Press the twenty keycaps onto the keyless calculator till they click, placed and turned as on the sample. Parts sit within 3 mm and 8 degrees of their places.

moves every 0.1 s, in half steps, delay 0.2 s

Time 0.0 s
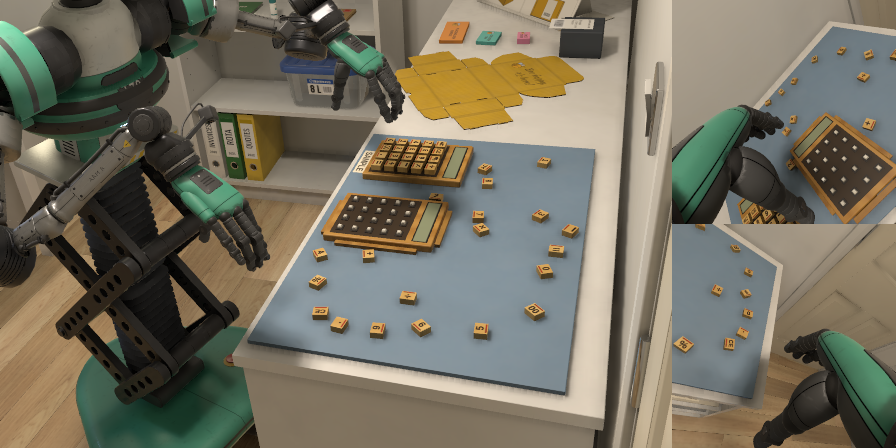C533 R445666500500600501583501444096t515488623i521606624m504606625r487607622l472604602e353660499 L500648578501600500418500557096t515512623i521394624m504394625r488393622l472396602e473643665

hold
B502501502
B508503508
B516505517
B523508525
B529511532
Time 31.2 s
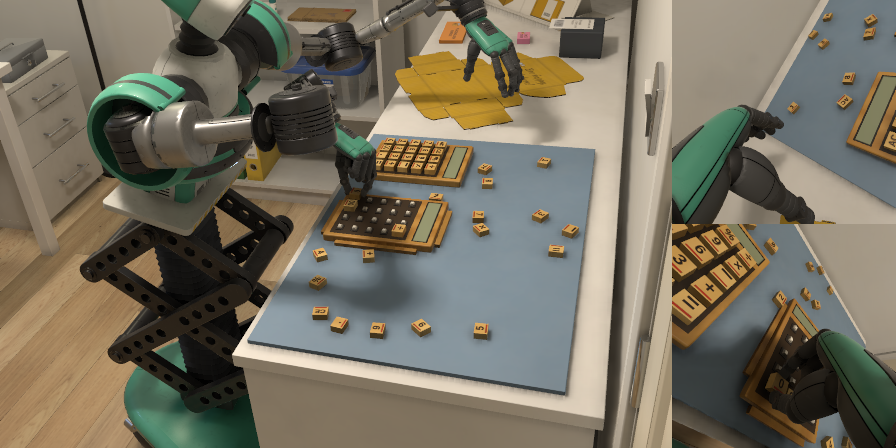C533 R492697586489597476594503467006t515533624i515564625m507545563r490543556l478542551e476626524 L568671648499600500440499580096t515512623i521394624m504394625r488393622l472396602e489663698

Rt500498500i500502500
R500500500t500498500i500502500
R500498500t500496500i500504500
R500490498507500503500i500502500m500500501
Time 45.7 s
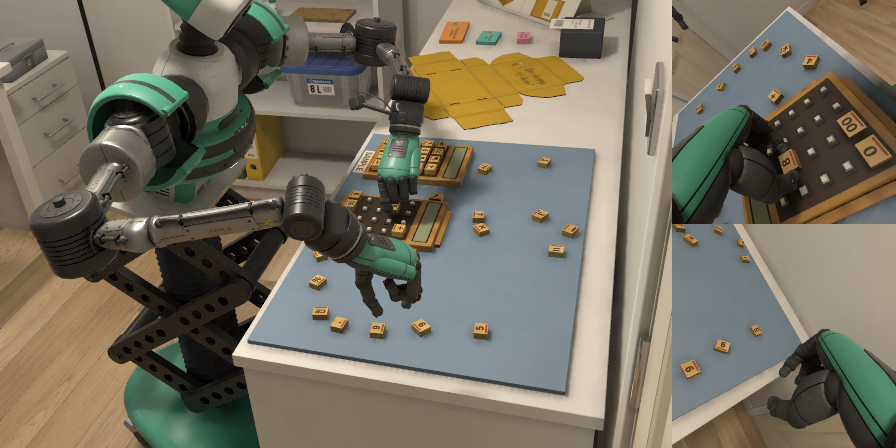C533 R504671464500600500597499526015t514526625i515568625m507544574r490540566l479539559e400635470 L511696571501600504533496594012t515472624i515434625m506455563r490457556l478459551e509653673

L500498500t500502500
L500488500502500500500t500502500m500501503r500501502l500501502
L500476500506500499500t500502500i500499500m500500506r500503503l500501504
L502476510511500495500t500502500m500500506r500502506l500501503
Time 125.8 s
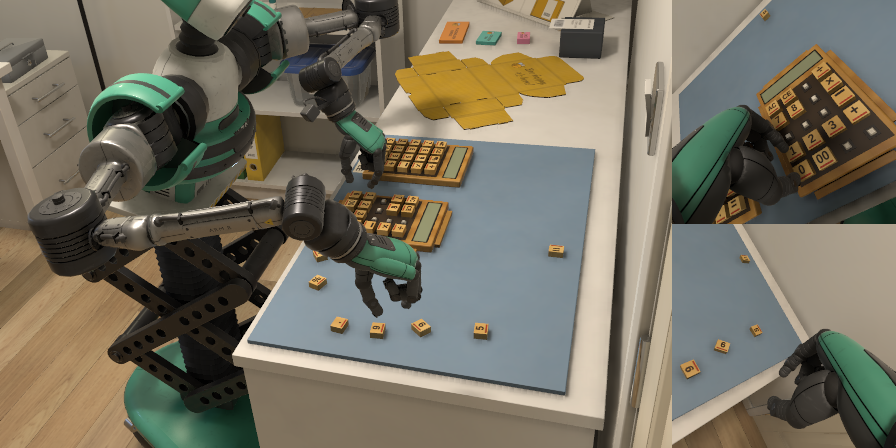C533 R504671464500600500597499526015t515526625i515568625m507544574r490540566l479539559e399635470 L496690586483598506407482532015t515474624i515431626m506457574r490459565l479461560e512636671

L547472543497514497500
L562472556497516497500e449494592
L574474565499518496500e438496598
L587478575499520494500e427502594
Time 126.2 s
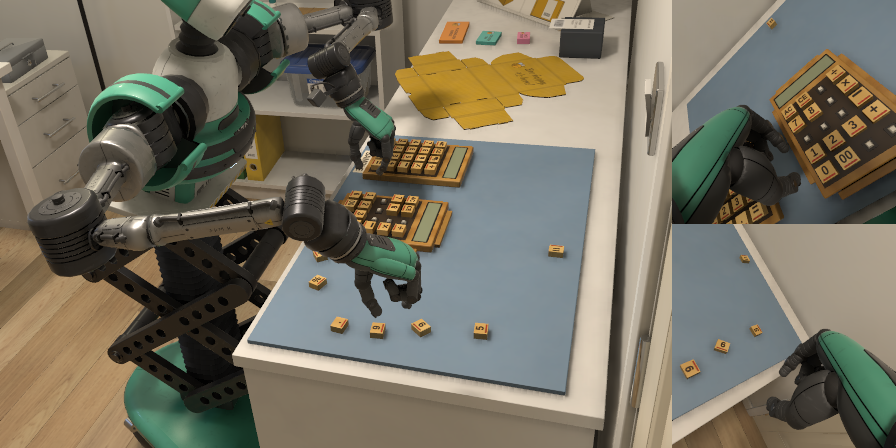C533 R504671464500600501597499526016t515525625i515569625m507544574r490540566l479539559e399634470 L503684591486599506409484539015t515474624i515432626m506457574r490459565l479461560e507634681

L595480583497520495500e421508586
L600482588497522495500e423510575
L605484591497524495500e433508556
L607486593497524495500e447506539
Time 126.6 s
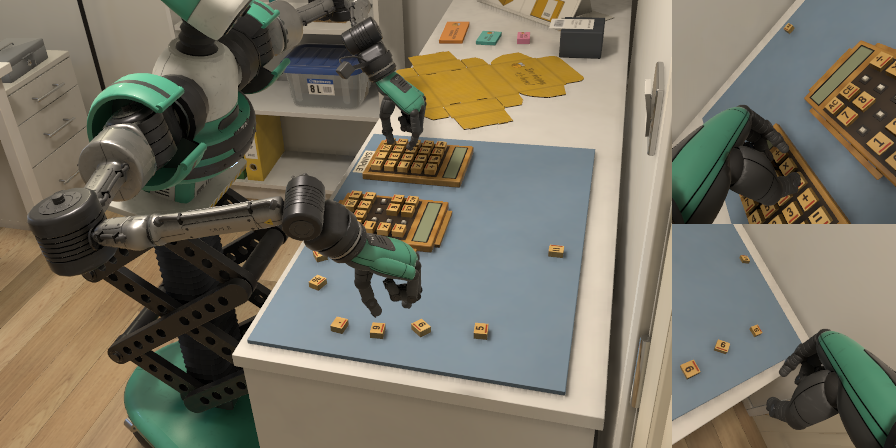C533 R504671464500600501597499526016t515525625i515569625m507544574r490540566l479539559e399634470 L520679606490599506415488551015t515474624i515432626m506457574r490459565l479461560e493634701

L605486593497522495500
L600488588496522493500
R498504502 L593490584497522495500
R495520515500510500500 L584490573497520495500
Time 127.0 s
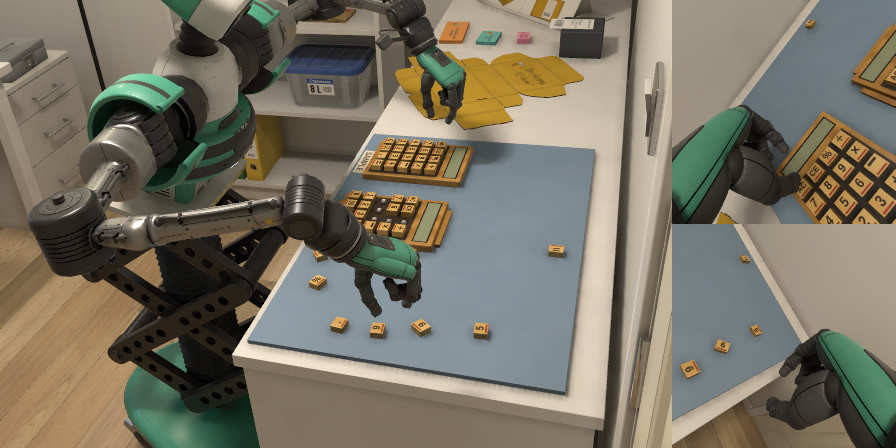C533 R504671464501600500597499526016t515525625i515569625m507544574r490540566l479539559e399635470 L542676625494600504424493565015t515474624i515432626m506457574r490459565l479461560e481636709

R493540532500522500500 L574490565497518495500
R487556558498532502500 L561490552497516497500
R481564578498540502500 L547488543497514497500
R479568587500544500500 L531490528499510496500
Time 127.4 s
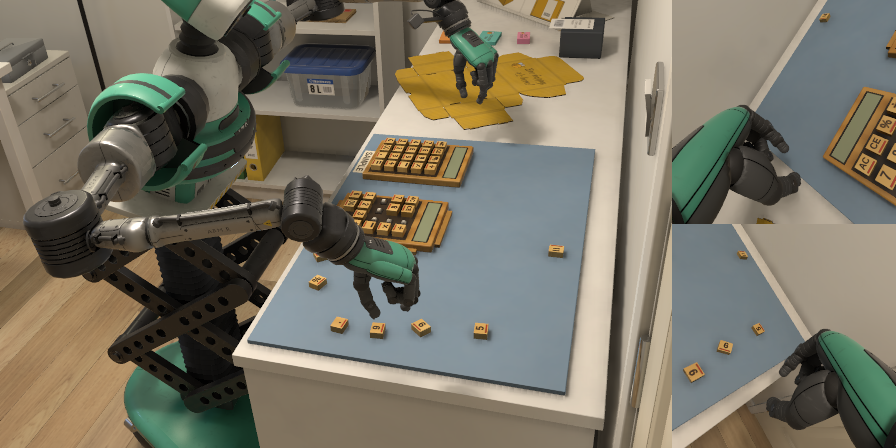C533 R503675467500600500598500518016t515525625i515569625m507544574r490540566l479539559e397636470 L560673641498600501434497575015t515474624i515432626m506457574r490459565l479461560e481636710

R480568584502544498500 L518492516500508498500
R486568565502536498500 L508494506
R491560541502526500500 L502498502
R496536519500514500500
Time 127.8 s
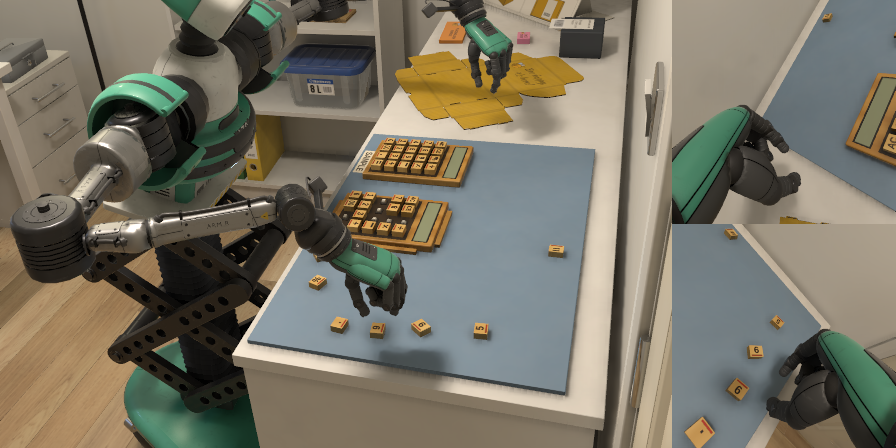C533 R499689484500600500599500489016t515525625i515569625m507544574r490540566l479539559e391638471 L568671648499600500440500580015t515474624i515432626m506457574r490459565l479461560e484636708

R499512506500506500500 L500500500
hold
hold
R500512500
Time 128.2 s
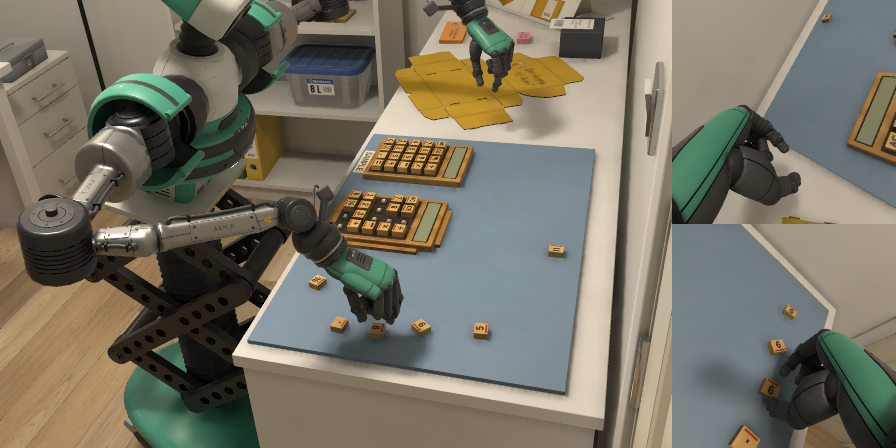C533 R498698490500600500597500476016t515525625i515569625m507544574r490540566l479539559e392639471 L568671648500600500441500581015t515474624i515432626m506457574r490459565l479461560e484636708

R500522500
R500526498
R500520498t500504500i500497500
R500512500t500506500i500495500
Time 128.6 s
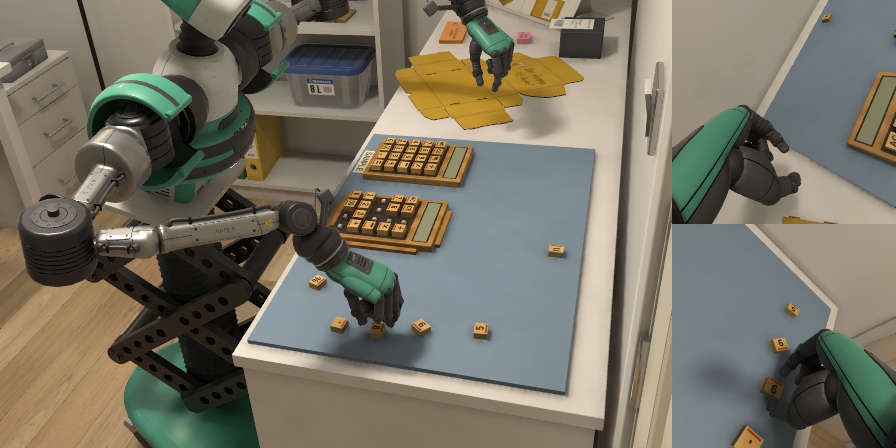C533 R498700490500600500597500476016t515525625i515569625m507544574r490540566l479539559e393639471 L568671648500600500441500581015t515474624i515432626m506457574r490459565l479461560e484636708

Rt500506500i500495500
Rt500505500i500495500
Rt500505500i501494500
Rt500503499i500496499
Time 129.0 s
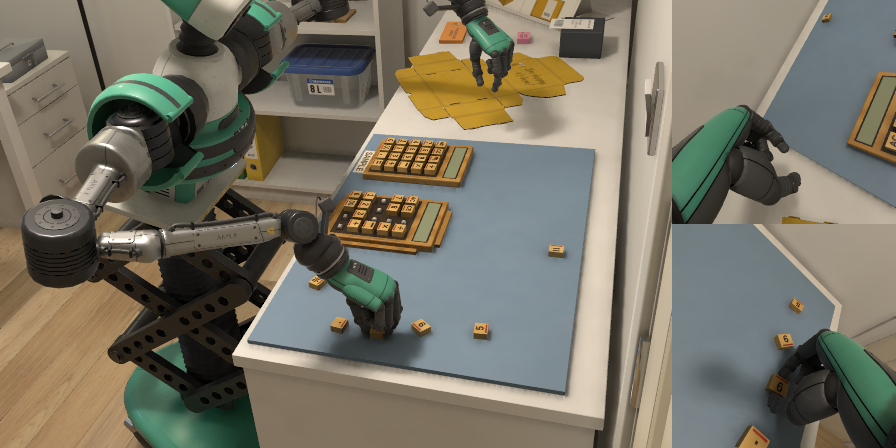C533 R498703490500600500597500476010t515530625i515565626m507544574r490540566l479539559e393639471 L568671648500600500441500581015t515474624i515432626m506457574r490459565l479461560e484636708

Rt500508497i501492497m500500498r500500498l500500499
Rt501513495i502487495m500500497r500500497l501500497
Rt501515495i502487495
Ri502487496m500500497r500500497l501501497
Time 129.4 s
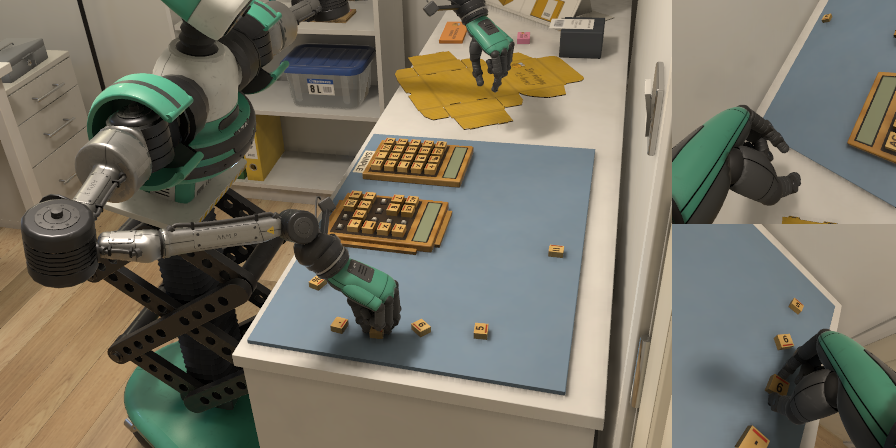C533 R498703490500600500597500476008t515531625i515563626m507544574r490540566l479539559e393639471 L568671648500600500441500581015t515474624i515432626m506457574r490459565l479461560e484636708

R500498500500498500500m500500497r500500497l501500497
R501484506500488500500m500500497
R501470512500474500500m500500497r500500497l500500498
R503466524500460500500
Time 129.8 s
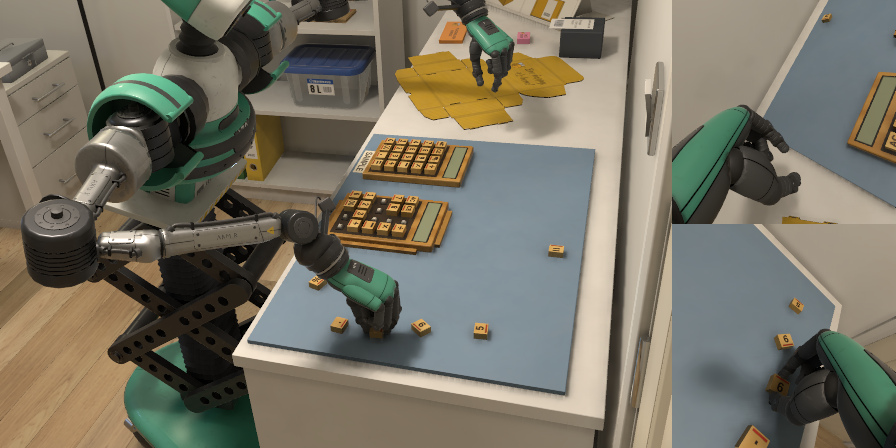C533 R498703490500600500597500477006t515532624i515562625m507544570r490540562l479540556e393639471 L568671648500600500441500581015t515474624i515432626m506457574r490459565l479461560e484636708

R504470534498450502500m500500497r500501497l500500498
R506472546498440502500
R506474556500432502500m500500497r500501498l500501498
R509478566500424502500
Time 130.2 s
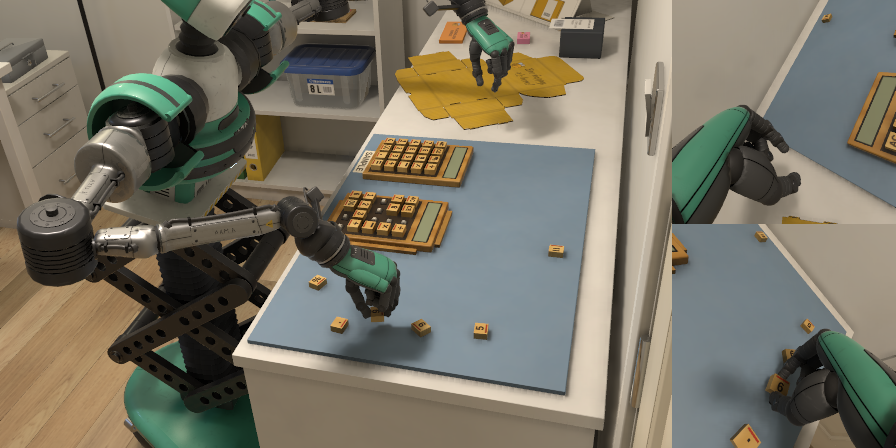C533 R499697494499600500600501503006t515532624i515563625m507544567r490540559l479540553e393639471 L568671648500600500441500581015t515474624i515432626m506457574r490459565l479461560e484636708

R510482574500418502500t502513496m500501497r499501499
R510484580500412500500e571490496
R511486584500406500500r499501499l500501499
R512488588498404500500
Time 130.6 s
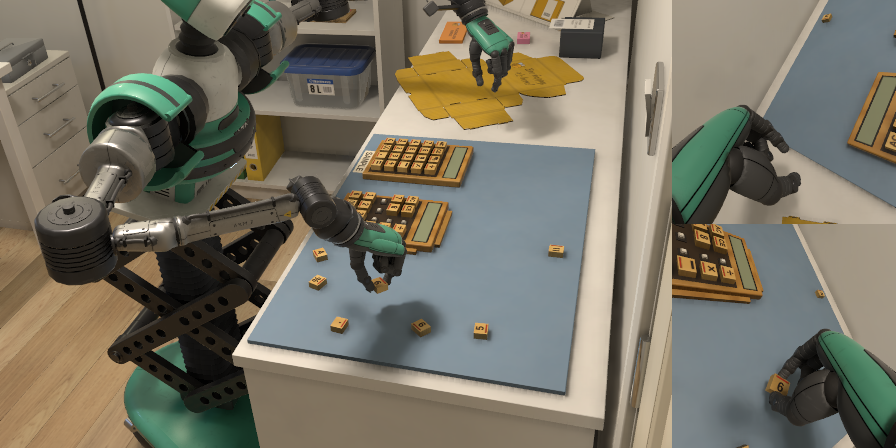C533 R500692507498600499585502553007t515532624i515563625m507544564r490541557l479541552e401638470 L568671648500600500441500581015t515474624i515432626m506457574r490459565l479461560e484636708

R511494592498402502500
R511496592500402502500e617500527
R511498592500402500500e622498540
R510500588500404498500e618500551
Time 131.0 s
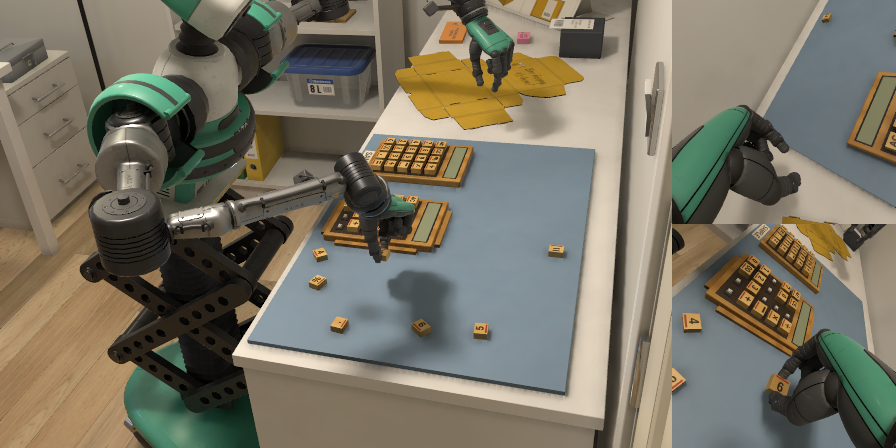C533 R502690525499600497531503595007t515532624i515563625m507545563r490542556l478541551e421637471 L568671648500600500441500581015t515474624i515432626m506457574r490459565l479461560e484636708

R509504584498408500500e612504561
R509506578498414500500e603506567
R509508574500418500500e592506571
R508510564500426498500e577504571
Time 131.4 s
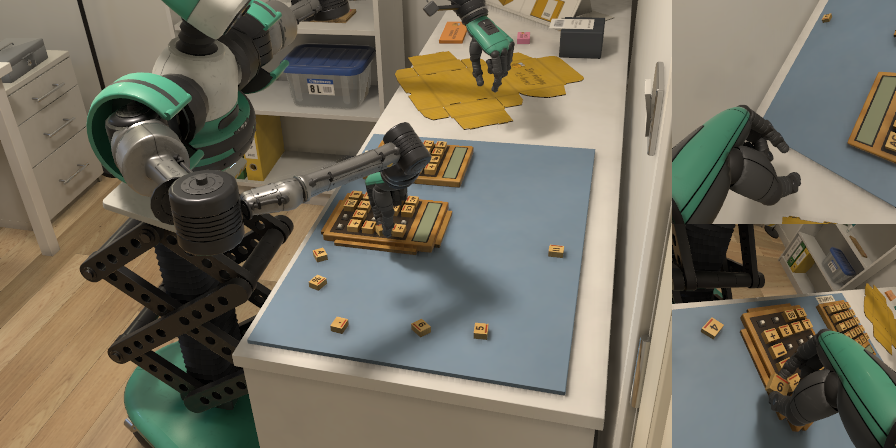C533 R505690544501600497463503593007t515532624i515563625m507545563r490542556l478541551e446637481 L568671648500600500441500581015t515474624i515432626m506457574r490459565l479461560e484636708

R506510554500434498500e563502568
R503514542500444498500e548504559
R504514534500452498500
R503516522500462498500
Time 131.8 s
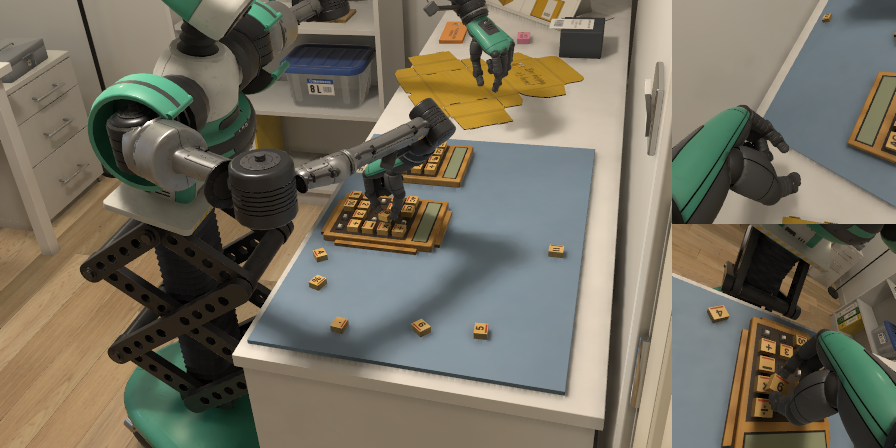C533 R507692557503600498420504560007t515532624i515563625m507545563r490542556l478541551e463638496 L568671648500600500441500581015t515474624i515432626m506457574r490459565l479461560e484636708

R501514514500472500500
R499510506500484500500
hold
hold
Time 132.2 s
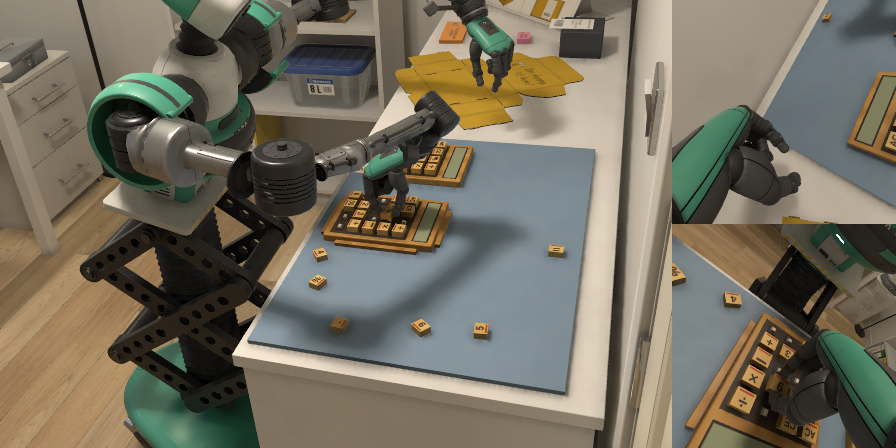C533 R507695563504600499406504534007t515532624i515563625m507545563r490542556l478541551e469639504 L568671648499600500441500581015t515474624i515432626m506457574r490459565l479461560e484636708

hold
R502504500498500502500
R502508500499498506500t501510497i502489497r500501500
R500510500t500503499i500496499
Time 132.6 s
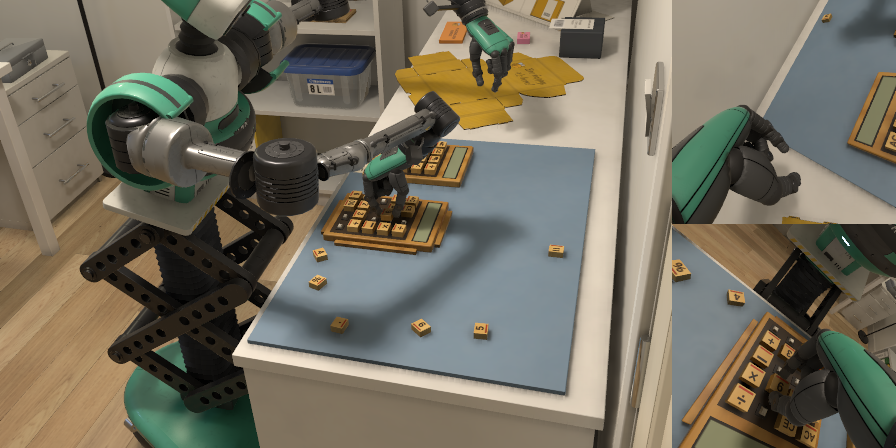C533 R507696563504600499405504532007t515532624i515563625m507545563r490542556l478541551e469640505 L568671648500600500441500581015t515474624i515432626m506457574r490459565l479461560e484636708

R500506500t500499500i500501500r500499500
Rt500499500i500501500r500499500
Rt500499500i500502500
Rt500498500i500502500
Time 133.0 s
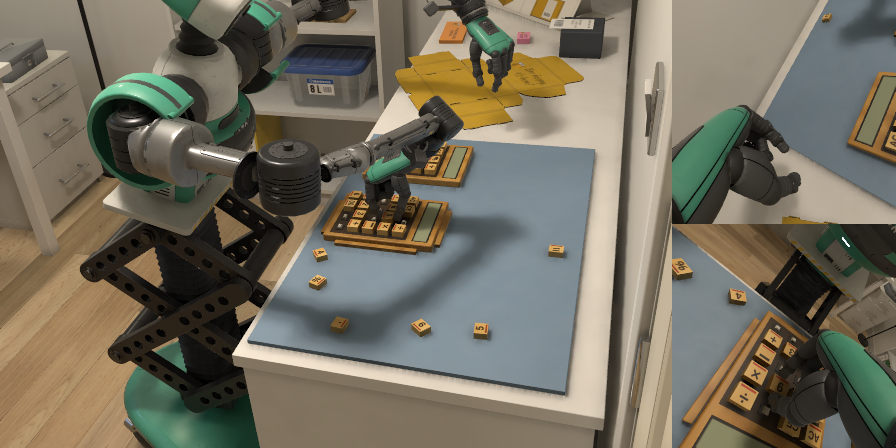C533 R507698563501600499405501531009t515530624i515564625m507545563r490542556l478541551e470641506 L568671648500600500441500581015t515474624i515432626m506457574r490459565l479461560e484636708

R500498500t500497500i500502500
R498488500499500496500m500500501l500500501
R498478500498502492500i500501500m500499505r500500503l501498502
R505476497497502486500t500499500i500501500m500498507r500499503l501498505
R517482494494500483500t500499500m500498508r500499507l500499504
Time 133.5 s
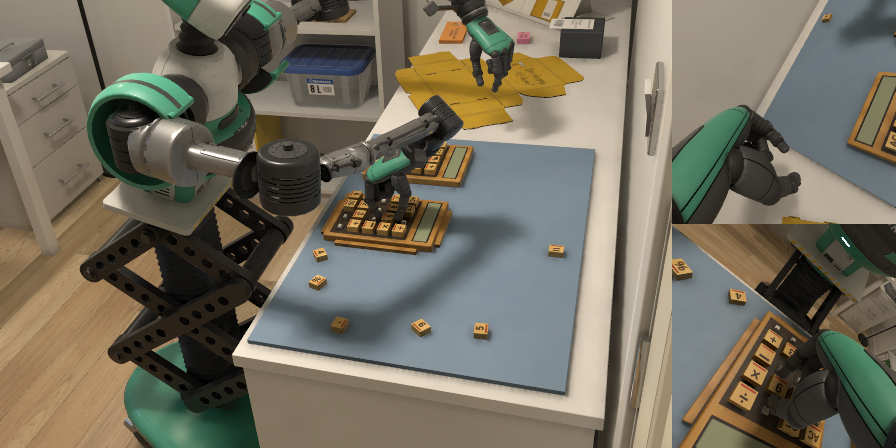C533 R507697563502600498405502531013t515527624i515566625m507545563r490542556l478541551e470641506 L568671648499600500441500581015t515474624i515432626m506457574r490459565l479461560e484636708

R521492493494500483500m499500504l500499503e497480497
R519498494497502486500m499501504l500501503e497484495
R511502495498502492500m500500502r500500502
R503508497499500496500m500500502r500500502l500500503
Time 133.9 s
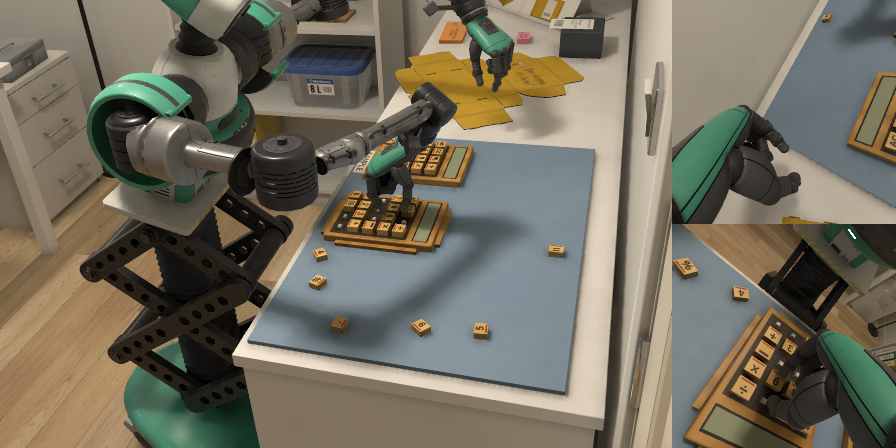C533 R510693562513599495406514531014t515527624i515568625m507543571r490541562l478540555e469637504 L568671648500600500441500581015t515474624i515432626m506457574r490459565l479461560e484636708

R500512500m500500502r500500502
R498518500
R500522500l501500501
R502526498i499503501
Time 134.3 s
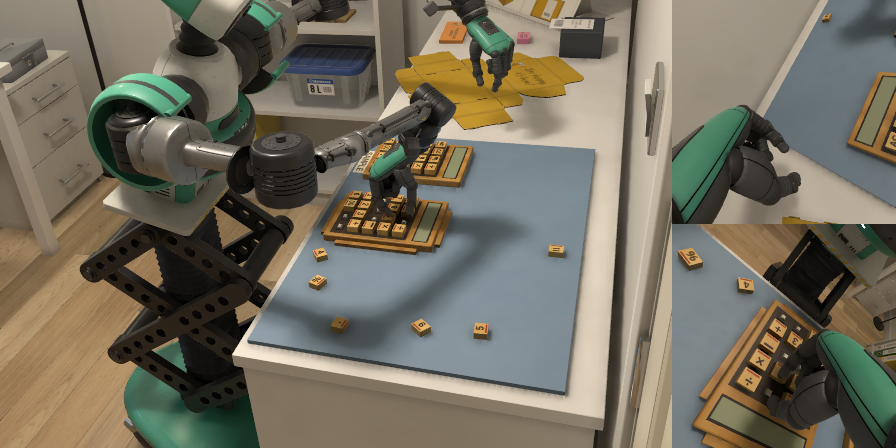C533 R512694561517598494407518532014t515526624i515567625m506543573r490541565l478539559e469636504 L568671648500600500441500581015t515474624i515432626m506457574r490459565l479461560e484636708

R503526497
R505522497i499507502
R507506496i498508502
R505490497i498510502
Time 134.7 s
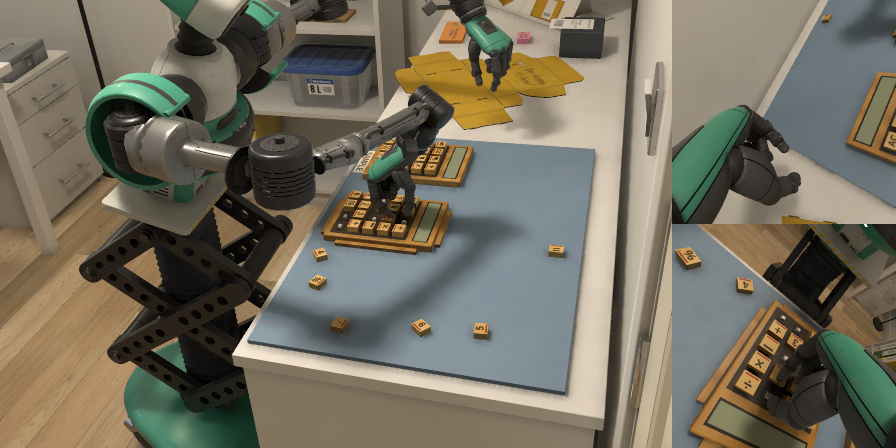C533 R511695562516599495407517532011t515526624i516562624m506543574r490541566l479539559e469637504 L568671648500600500441500581015t515474624i515432626m506457574r490459565l479461560e484636708

R502478500i498509502
R494470501
R494476501i500498500
Ri501496499
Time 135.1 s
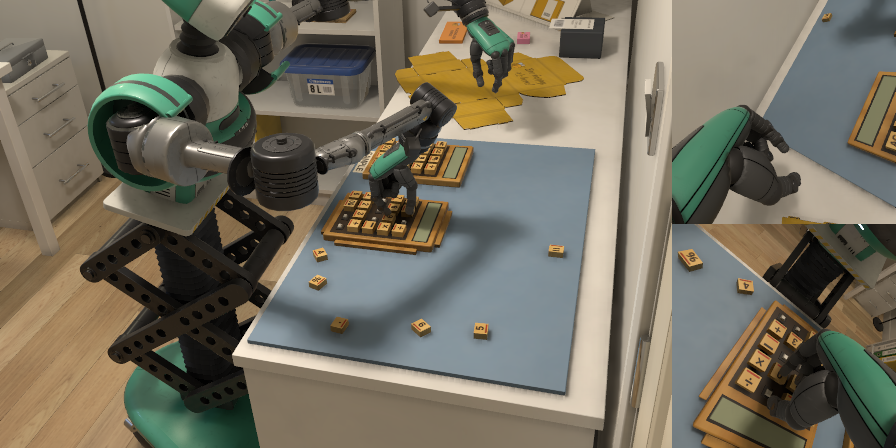C533 R512693561516599494407517532016t515526624i514571626m506543574r490541566l479539559e469637504 L569672648499600500441500581015t515474624i515432626m506457574r490459565l479461560e484636708

Ri501496499
hold
R500498498t500497500i500502500
R499486488500506502500
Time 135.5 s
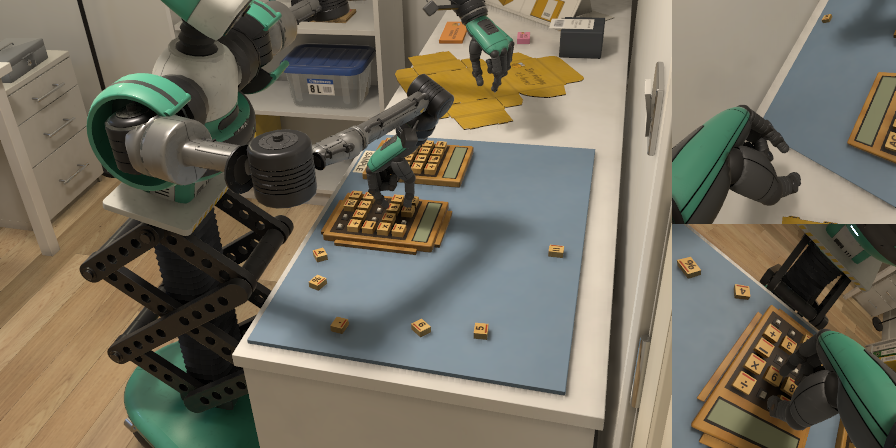C533 R511690562517598494407518532015t515526624i515569625m506543574r490541566l479539559e468635503 L568671648500600500441500581015t515474624i515432626m506457574r490459565l479461560e484636708

R500476473501512504500e488484484
R503472450501516504500
R505476429503520503500
R506482406503526505500
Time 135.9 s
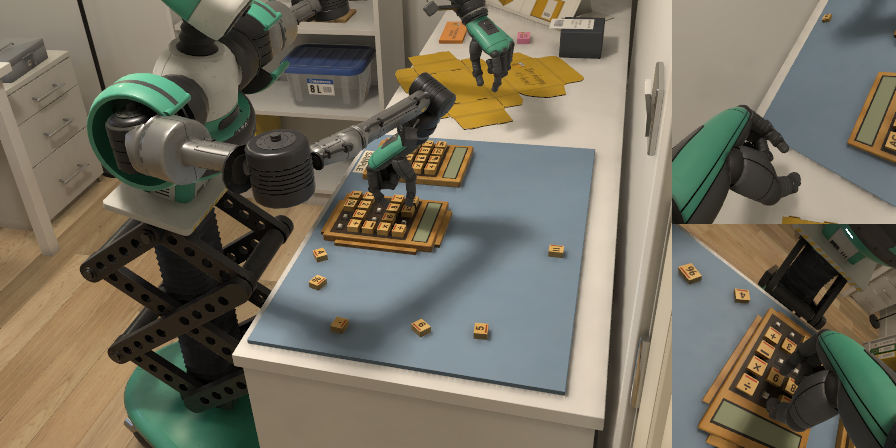C533 R511688559515599494408516536018t515523624i515571625m506543574r490541566l479539559e467634502 L568671648500600500441500581015t515474624i515432626m506457574r490459565l479461560e484636708

R508488390504530507500e458500452
R509494377504532507500e457498454
R508498371504532507500e456502459
R507506367504534507500e461508466
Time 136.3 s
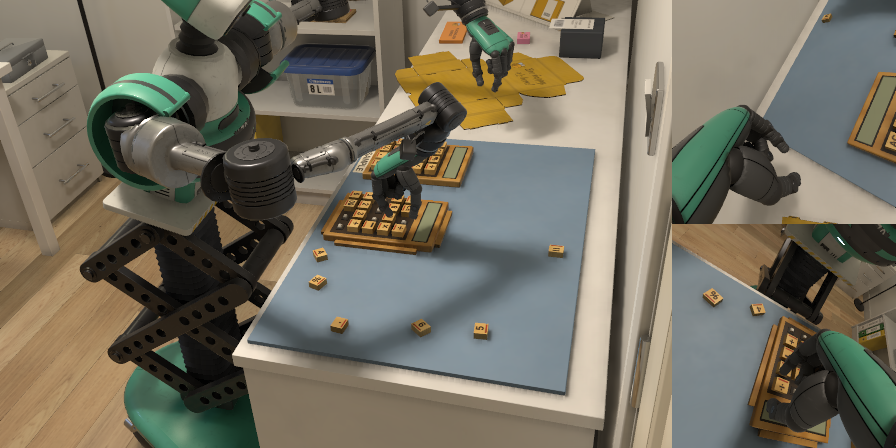C533 R513684541510599494415512552019t515523624i515571625m506543574r490541566l479539559e460633492 L568671648500600500441500581015t515474624i515432626m506457574r490459565l479461560e484636708

R507512369506534507500e465510473
R505520378505532505500e477512481
R505526388503528503500e485514489
R506532406503524503500e498516498
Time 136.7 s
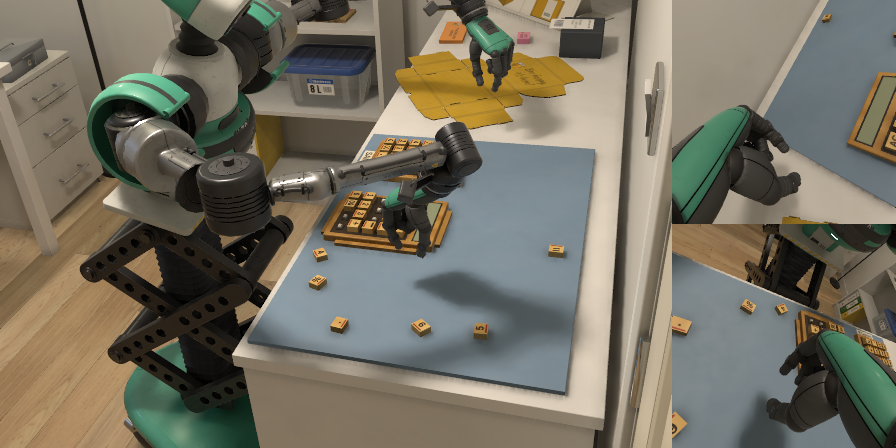C533 R514685513504600496430506571019t515523624i515571625m506543574r490541566l479539559e452635485 L568671648500600500441500581015t515474624i515432626m506457574r490459565l479461560e484636708

R504536425503522503500e505518503
R503542450502516502500e503518503
R504542470500512502500
R501528487
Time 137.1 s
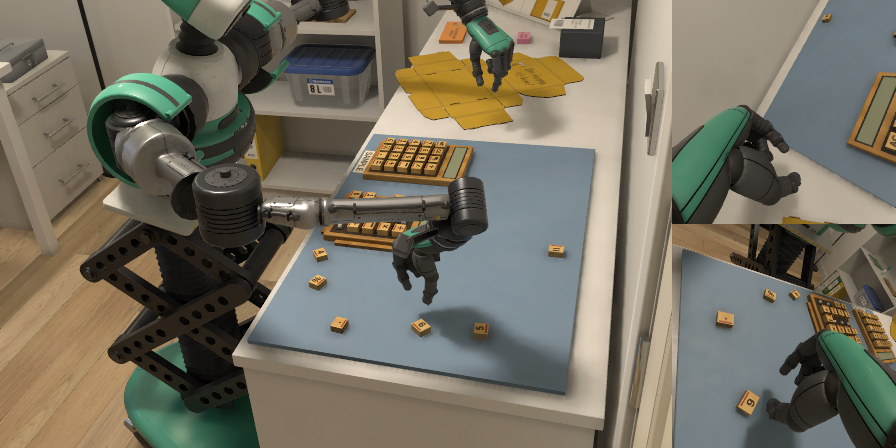C533 R515691493500600499445501583019t515523624i515571625m506543574r490541566l479539559e450638484 L568671648500600500441500581015t515474624i515432626m506457574r490459565l479461560e484636708

hold
R500498500500500498500
R500498500
R500502500
